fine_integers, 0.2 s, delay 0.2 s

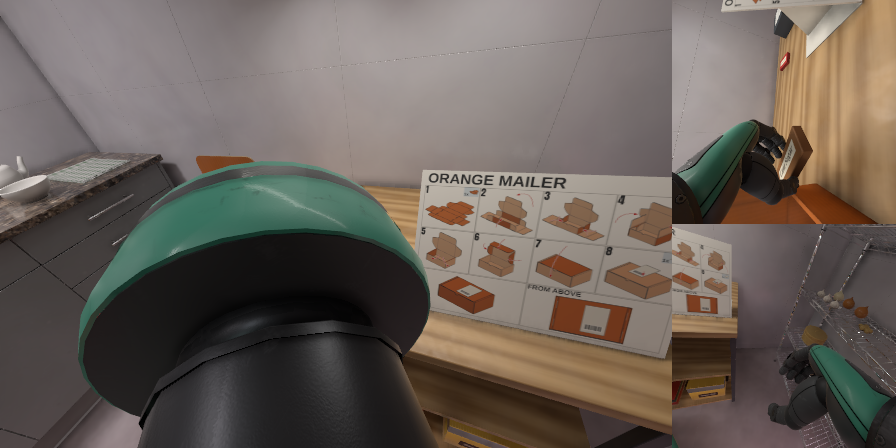R 442 -242 941, -5 36 -93, 92 37 9, 45, tips 15 17 124, 21 77 126, 4 77 125, -12 77 122, -27 80 109. L 31 612 904, -5 56 -83, -98 -18 -6, 38, tips 15 -21 124, 21 -76 125, 3 -73 126, -12 -68 122, -27 -71 110. Base. Head 76 36. Camera 81 85 1298, 11 78 -61, 96 -24 -13
44242,-24151,94100,-15821,-23924,-3966,4480,1501,1690,12440,2097,7664,12557,384,7676,12520,-1242,7742,12152,-2728,7960,10904,3083,61181,90434,-20572,16856,5707,3813,1537,-2100,12408,2081,-7569,12542,349,-7257,12587,-1223,-6788,12187,-2729,-7087,10966,0,0,0,13271,6296

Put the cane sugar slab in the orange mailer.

44243,-24176,94097,-15819,-23919,-3967,4465,1508,1700,12440,2095,7665,12555,383,7664,12516,-1240,7744,12149,-2732,7983,10894,-3524,64147,90275,-23206,13969,6634,2320,1625,-3890,12008,2031,-6487,12361,393,-6481,12385,-1224,-6784,12190,-2729,-7072,10965,12,-15,-1,13269,6296
